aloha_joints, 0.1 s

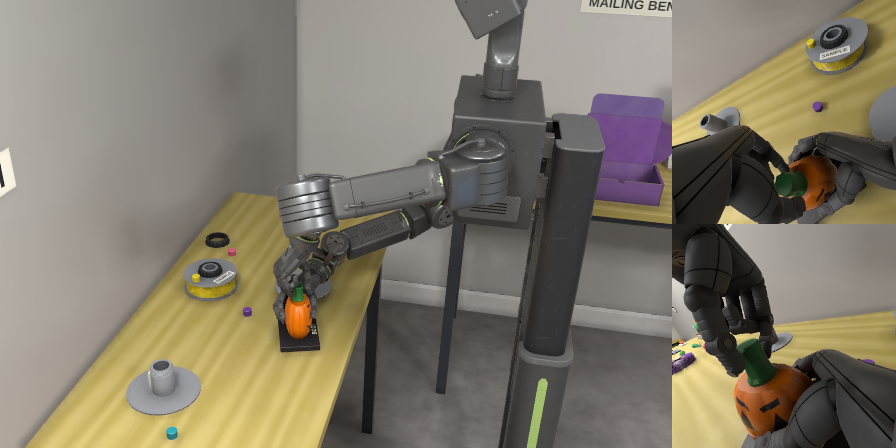R joints 12 13 -42 81 78 -32 4, 430 92 55, -28 84 -47, 95 31 0, 52, tips 13 6 105, 19 71 105, 3 71 105, -10 69 102, -23 66 92. L joints 86 31 -118 113 55 -70 114, 430 91 123, -30 -12 -95, -89 -33 32, 16, tips 13 -19 104, 13 -59 105, 5 -36 62, -8 -34 55, -18 -33 50. Torso joints 867. Base. Camera 84 1429 1000, 17 -87 -46, -98 -20 2
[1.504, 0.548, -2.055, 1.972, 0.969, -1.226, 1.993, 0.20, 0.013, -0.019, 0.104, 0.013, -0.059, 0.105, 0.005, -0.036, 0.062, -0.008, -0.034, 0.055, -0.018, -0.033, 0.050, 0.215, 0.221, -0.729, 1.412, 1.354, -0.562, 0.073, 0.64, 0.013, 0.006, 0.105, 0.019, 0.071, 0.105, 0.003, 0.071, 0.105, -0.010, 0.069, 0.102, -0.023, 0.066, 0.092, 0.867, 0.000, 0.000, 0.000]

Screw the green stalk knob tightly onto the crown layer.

[1.550, 0.432, -2.112, 1.899, 1.172, -1.344, 2.630, 0.20, 0.013, -0.019, 0.104, 0.013, -0.059, 0.105, 0.005, -0.037, 0.063, -0.008, -0.034, 0.054, -0.018, -0.032, 0.050, 0.214, 0.216, -0.729, 1.398, 1.368, -0.559, 0.051, 0.47, 0.012, 0.039, 0.098, 0.017, 0.051, 0.102, 0.003, 0.060, 0.103, -0.010, 0.064, 0.101, -0.023, 0.066, 0.092, 0.870, 0.000, 0.000, 0.000]
